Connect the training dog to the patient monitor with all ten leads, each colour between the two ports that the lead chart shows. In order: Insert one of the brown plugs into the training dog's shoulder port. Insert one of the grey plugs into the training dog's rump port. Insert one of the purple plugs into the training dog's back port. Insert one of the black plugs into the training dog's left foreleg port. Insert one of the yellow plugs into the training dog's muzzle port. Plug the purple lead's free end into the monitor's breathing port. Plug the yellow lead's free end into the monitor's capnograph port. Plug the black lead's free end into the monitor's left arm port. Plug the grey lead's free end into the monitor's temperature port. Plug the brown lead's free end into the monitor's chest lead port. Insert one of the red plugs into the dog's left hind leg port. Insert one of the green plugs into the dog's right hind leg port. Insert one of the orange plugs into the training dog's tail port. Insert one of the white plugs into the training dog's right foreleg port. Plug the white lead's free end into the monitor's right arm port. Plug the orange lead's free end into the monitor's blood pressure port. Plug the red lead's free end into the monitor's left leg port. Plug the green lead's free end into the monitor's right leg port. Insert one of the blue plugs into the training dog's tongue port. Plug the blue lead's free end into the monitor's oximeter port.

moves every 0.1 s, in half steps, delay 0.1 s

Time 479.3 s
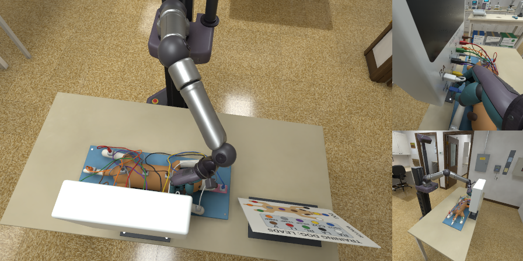C564 R503714287489581443402500519002t515535624i516559626m507545563r490543556l478542551e497642386

Rt501511496i502488496
Rt501513496i502486495m500500499
Rt502515495i503484494
R498498499t502516495i503483494
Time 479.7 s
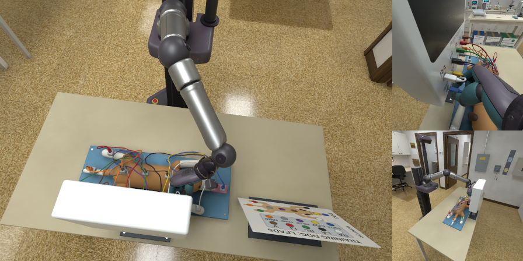C564 R503714287489581443402500519001t514536624i516559626m507545563r489543556l478542551e497642386

Rt504525489i505474488m500500501
Rt505533483i507466481
R499498497t505534483i507465481
R501500494m499500500
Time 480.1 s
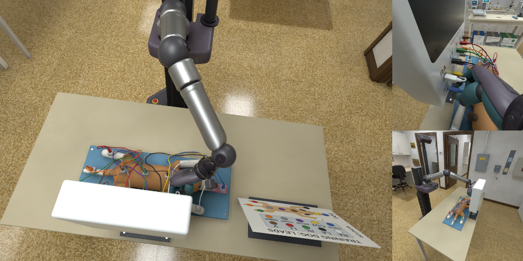C564 R502714287489581443402500519000t514538624i516559626m507545564r489543556l478542551e497642386

R504500489
R509502484t506534483m500500499
R510502483
R510502483
